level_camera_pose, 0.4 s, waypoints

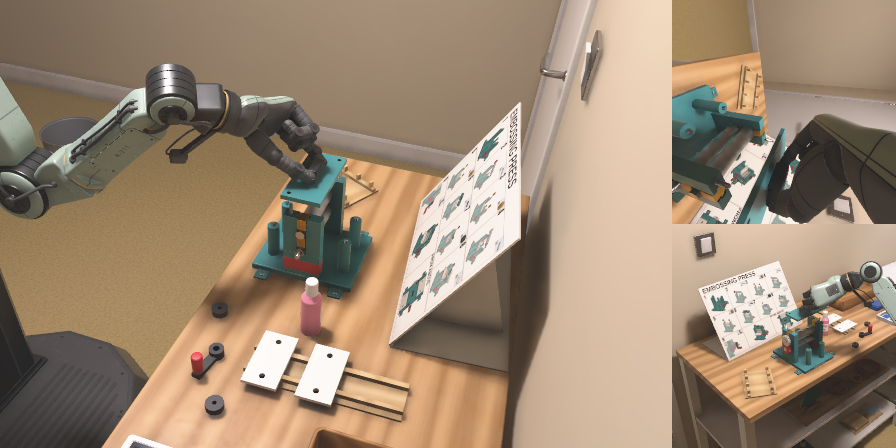R -11 560 883, 78 58 -25, 31 0 95, 23, tips 20 27 149, 21 83 150, 8 54 76, -13 52 67. Camera 774, 3 61 79, 100 -5 0
R497640471578558475531500595023t500500500i500500500m500500500r500500500

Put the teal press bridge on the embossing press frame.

R498645476578558475530500595008t503525493i503475493
